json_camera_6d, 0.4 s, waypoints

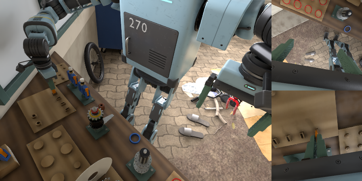R -407 -19 759, -8 72 69, -69 -54 49, 4. L 209 59 366, -8 72 69, -78 -48 40, 110. Base. Camera 1427, 8 -72 -69
{"right": {"position": [-0.407, -0.019, 0.759], "rotation": [-0.723, 0.431, -0.539, -0.686, -0.542, 0.486], "gripper": 0.004}, "left": {"position": [0.209, 0.059, 0.366], "rotation": [-0.617, 0.507, -0.601, -0.782, -0.476, 0.402], "gripper": 0.110}, "base": [0.000, 0.000, 0.000]}

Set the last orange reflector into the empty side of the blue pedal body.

{"right": {"position": [-0.389, -0.071, 0.741], "rotation": [-0.726, 0.428, -0.538, -0.683, -0.544, 0.488], "gripper": 0.000}, "left": {"position": [0.209, 0.059, 0.366], "rotation": [-0.618, 0.507, -0.601, -0.782, -0.476, 0.402], "gripper": 0.110}, "base": [0.000, 0.000, 0.000]}
